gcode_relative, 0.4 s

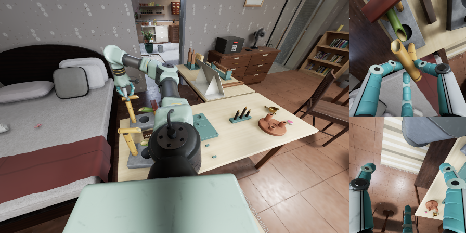R 383 11 451, 0 0 -100, 0 100 0, 142, tips 0 -82 147, 71 41 147, -71 41 147. L -218 725 248, -1 6 -100, 24 -97 -6, 24, tips 0 24 146, 14 -11 144, -14 -11 144. Base. Head 86 42. Camera 29 87 642, 5 74 -67, 100 -7 0

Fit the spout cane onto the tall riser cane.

T2 G91 G1 X-0.1 Y0.2 Z-6.0 A0.0 B0.0 C0.0 S9.3
